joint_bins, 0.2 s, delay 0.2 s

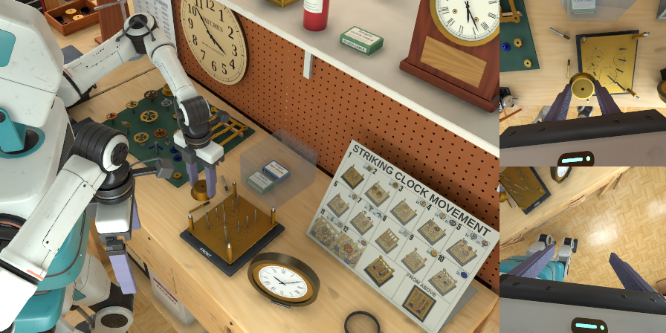R joints 157 55 -112 110 -44 110 -125, 302 -265 411, 0 0 -100, 0 -100 0, 128. L joints 109 35 -108 108 -78 79 -65, 425 138 147, 0 1 -100, 71 -70 -1, 51. Torso joints 356. Base. Camera 465 -866 1199, 6 71 -70, 100 -10 -1

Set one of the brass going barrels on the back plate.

128 128 128 128 128 128 128 255 124 122 127 125 125 125 131 82 128 128 128 128
